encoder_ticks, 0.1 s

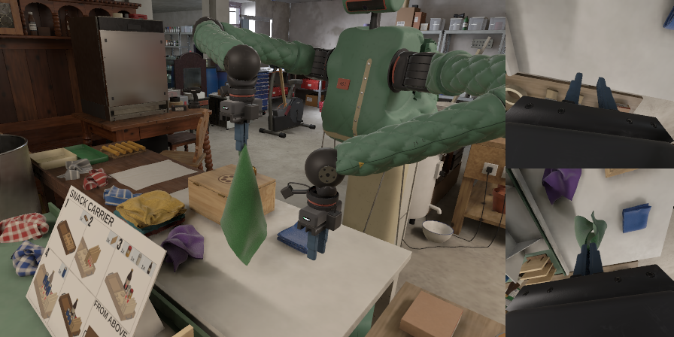R joints 104 14 -104 88 -77 80 -28, 800 120 363, 0 0 -100, -99 -15 0, 3. L joints 98 56 -118 101 90 -68 -37, 772 376 163, 0 -1 -100, -99 -14 0, 28. Torso joints 787. Camera 1325 798 616, -60 -72 -35, -77 63 2
3226,2209,870,3048,1172,2961,1735,3,3162,2682,708,3199,3072,1277,1622,28,787

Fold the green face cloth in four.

3226,2209,870,3048,1172,2961,1736,0,3162,2682,708,3198,3072,1277,1622,28,787
